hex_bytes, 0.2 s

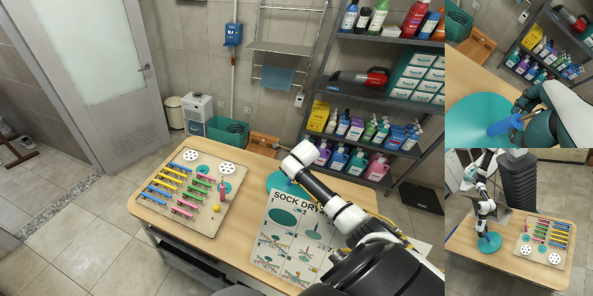R 316 649 576, 0 100 0, 49 -1 87, 17, tips 14 30 124, 24 64 125, 6 62 125, -10 43 56, -22 42 51. Base. Head -30 42. Camera 790, 0 67 74, 100 0 0

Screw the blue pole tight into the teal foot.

7FD8048027FA8077D5FA87FB7D080D800817805800819808800800800800800800800800800800800
